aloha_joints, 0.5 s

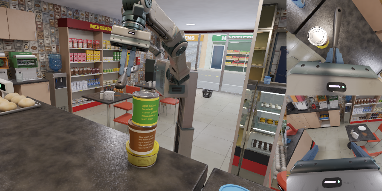R joints 41 111 127 71 -95 -113, 390 -566 341, 61 -62 -50, -71 -70 1, 110. L joints -37 129 21 -42 87 35, 495 880 273, 17 24 -96, 98 -12 14, 8. Torso joints 888. Camera 537 1405 337, -18 -95 -24, -98 17 5
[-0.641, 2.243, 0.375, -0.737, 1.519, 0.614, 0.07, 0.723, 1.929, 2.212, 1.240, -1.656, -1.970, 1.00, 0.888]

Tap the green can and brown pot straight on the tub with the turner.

[-0.540, 2.181, 0.369, -0.842, 1.524, 0.991, 0.00, 0.721, 1.929, 2.211, 1.239, -1.655, -1.970, 1.00, 0.888]
